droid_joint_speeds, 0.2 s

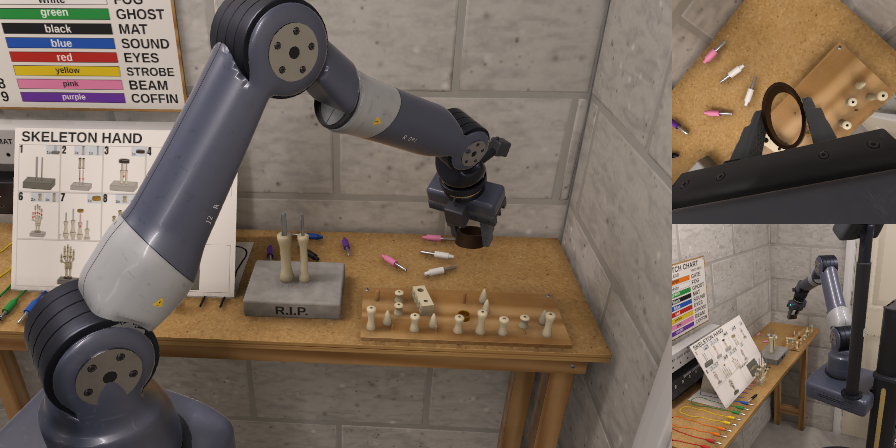R joints 36 45 71 13 40 -29, 575 -340 146, 42 -13 -90, -28 -96 0, 45. Torso joints 508. Base. Camera -329 -404 674, 82 28 -50, 31 -95 -1

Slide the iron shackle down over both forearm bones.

[0.01, -0.21, 0.12, 0.60, 0.50, -1.65, 0.68, 0.000, 0.000, 0.000, 0.00]
